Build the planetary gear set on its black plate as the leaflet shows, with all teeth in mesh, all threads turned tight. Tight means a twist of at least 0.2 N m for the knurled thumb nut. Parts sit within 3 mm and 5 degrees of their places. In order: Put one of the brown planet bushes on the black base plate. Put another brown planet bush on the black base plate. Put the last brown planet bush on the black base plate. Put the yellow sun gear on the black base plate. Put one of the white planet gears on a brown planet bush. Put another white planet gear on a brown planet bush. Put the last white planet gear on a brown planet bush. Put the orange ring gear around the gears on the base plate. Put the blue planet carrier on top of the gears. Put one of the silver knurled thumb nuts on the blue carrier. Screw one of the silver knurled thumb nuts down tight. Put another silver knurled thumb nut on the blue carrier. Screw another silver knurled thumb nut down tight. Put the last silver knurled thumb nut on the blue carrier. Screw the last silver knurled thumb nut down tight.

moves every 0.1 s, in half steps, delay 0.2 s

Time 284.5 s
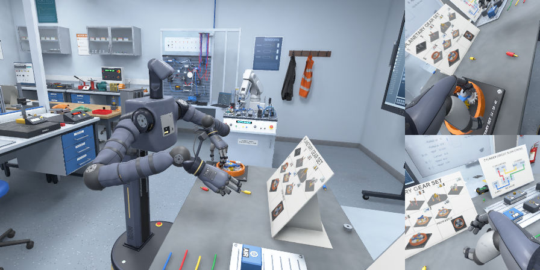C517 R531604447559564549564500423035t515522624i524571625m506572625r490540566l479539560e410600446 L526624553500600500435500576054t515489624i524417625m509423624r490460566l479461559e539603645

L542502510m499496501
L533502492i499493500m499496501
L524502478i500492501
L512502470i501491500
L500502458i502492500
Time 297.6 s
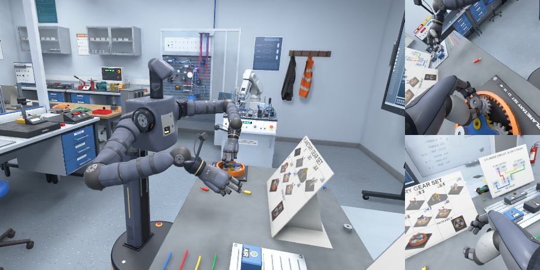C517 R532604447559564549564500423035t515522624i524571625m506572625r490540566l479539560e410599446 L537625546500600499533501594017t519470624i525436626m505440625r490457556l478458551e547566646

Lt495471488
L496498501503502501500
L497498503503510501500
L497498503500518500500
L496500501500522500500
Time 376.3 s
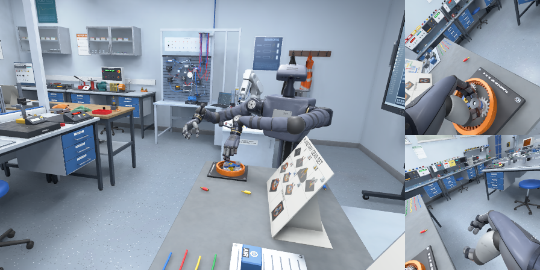C517 R490604597525564428406500467035t515522624i524571625m506572625r490540566l479539560e531600710 L541625563500600500545500590018t518470624i523436625m506438625r490457556l478459551e619569539

L498500501500494500500t498492498i499504499m500503499
L500498500500488500500t500501500i499499500m500499500
L500500500501486502500t500502500i499497500m500498500
L501500502501488502500t500502500i499496500m500497500
L501500502500492500500t500503500i499495500m500496500
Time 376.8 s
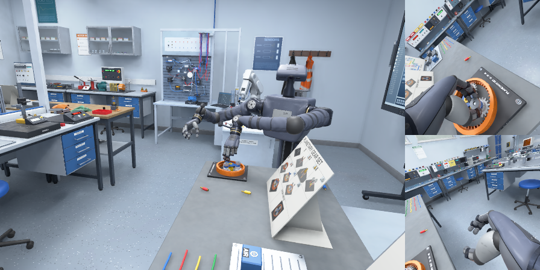C517 R490604597525564428406500467035t515522624i524571625m506572625r490540566l479539560e531600710 L541625563500600500538500592021t519473625i524435625m506437625r490457556l478459551e617569541

L500500500500494500500t498506500i500495500m500492500r500502504l500500503
R501500497 L502500499t498504500l500501503
L502500499t497502500m501496500r500502507l501502506
Lr500500504l500501504
R501500502 L500500500r500500502l500500503
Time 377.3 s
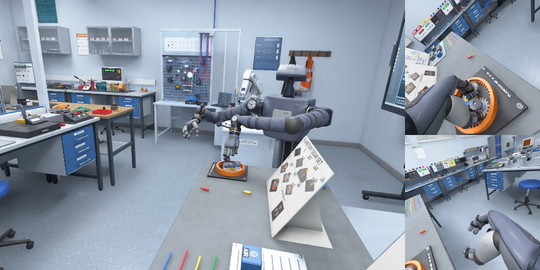C517 R490604597525564428406500467035t515522624i524571625m506572625r490540566l479539560e531600710 L541625563499600500532501595034t517478625i523429625m506429625r490459559l478459553e617570542

Lr500500502l500500502
hold
L500496500t500504500i501496500m500496500r500500502l500500502
L501480502t500506500i501494500m500494500r500500502
L499462504l501500501
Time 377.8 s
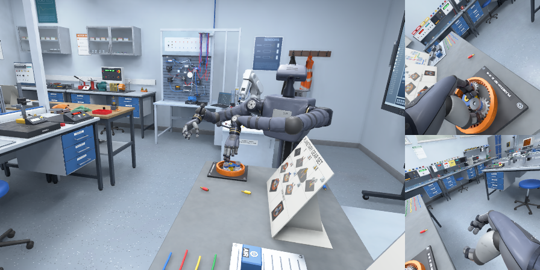C517 R490604597525564428406500467035t515522624i524571625m506572625r490540566l479539560e531600710 L541625563499600500532501595035t515478625i523429625m507428625r490459564l478461558e617570542

L498444511i500497500
L497434520501498504500e495464508
L496436529503492514500e496464508
R500498500 L495444534506486521500e498464507
R500498500 L496450536507484525500e497460510
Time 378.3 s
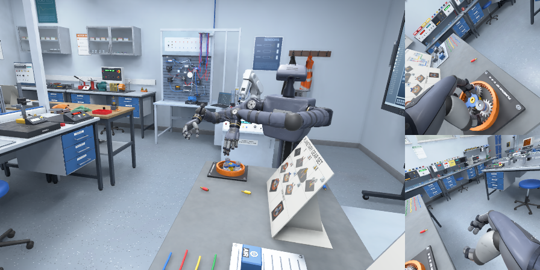C517 R490604597525564428406500467035t515522624i524571625m506572625r490540566l479539560e531600710 L540612566496600500531501595046t515484625i524423625m507422625r490459566l479460559e616562543

L497450537505484526500e497452514
L495452540505484526500e495456517
L495454540507484525500e493468517
L496460536506486521500e494468519
L496468529504488518500e497464520
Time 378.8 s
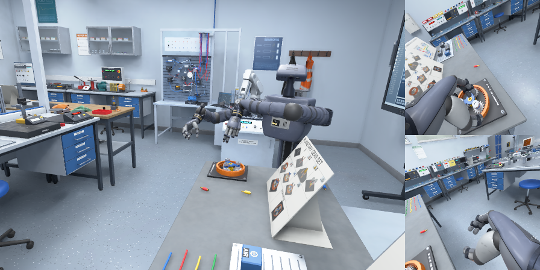C517 R490604597525564428406500467035t515522624i524571625m506572625r490540566l479539560e531600710 L538597577472596503516501599046t515484625i524423625m507422625r490459566l479460559e615551547

L497476522503492514500e497474516
L499482515502494510500
L498490507
hold
L500500500
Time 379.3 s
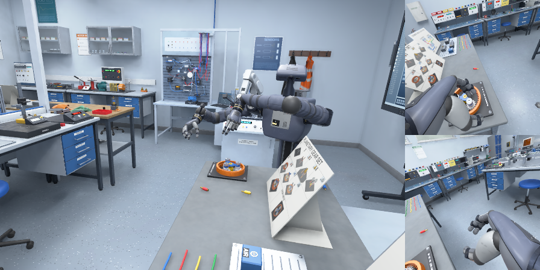C517 R490604597525564428406500467035t515522624i524571625m506572625r490540566l479539560e531600710 L536590583458591503507500600046t515484625i524423625m507422625r490459566l479460559e614545550

hold
hold
hold
hold
hold
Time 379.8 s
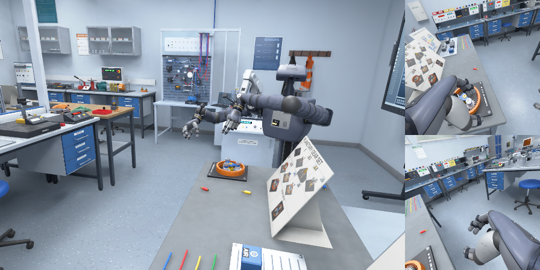C517 R490604597525564428406500467035t515522624i524571625m506572625r490540566l479539560e531600710 L536590583458591503507500600046t515484625i524423625m507422625r490459566l479460559e614545550

hold
hold
hold
hold
hold
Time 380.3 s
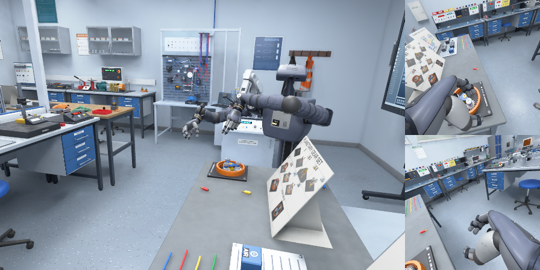C517 R490604597525564428406500467035t515522624i524571625m506572625r490540566l479539560e531600710 L536590583458591503507500600046t515484625i524423625m507422625r490459566l479460559e614545550

done
